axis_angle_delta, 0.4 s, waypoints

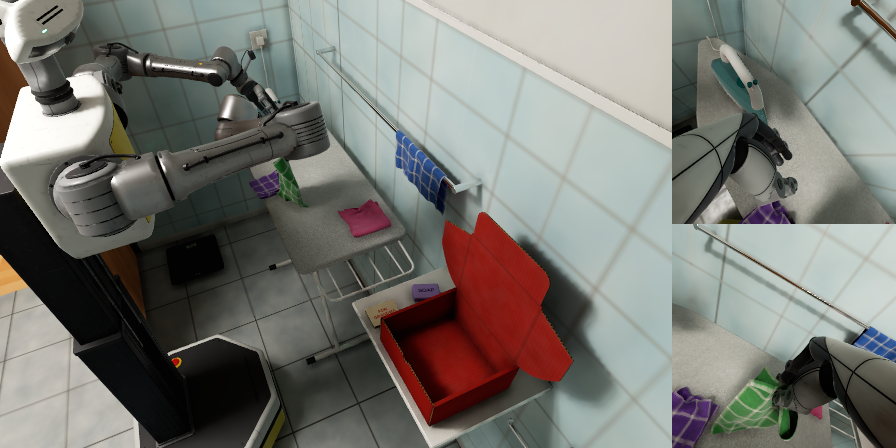R 521 203 247, 6 13 -99, 100 -2 6, 0, tips 17 42 135, 27 55 136, 6 54 136, -11 51 131. L 571 483 232, 35 -71 -61, -35 -70 62, 26, tips 15 -30 134, 25 -71 136, 7 -72 135, -11 -72 131. Base. Camera 283 -881 999, 24 67 -70, 92 -39 -6

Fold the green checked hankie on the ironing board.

right position: 5.5 0.0 2.8; rotation: 0.01 -0.40 -0.92 5.7; gripper: 0.0; thumb: 0.2 1.6 -0.5; index: -0.3 -1.0 -0.3; middle: 0.0 -0.5 -0.2
left position: 0.0 0.0 0.0; gripper: 2.6; thumb: 0.0 0.0 0.0; index: 0.0 0.0 0.0; middle: 0.0 0.0 0.0; ring: 0.0 0.0 0.0
base: 0.0 0.0 0.0
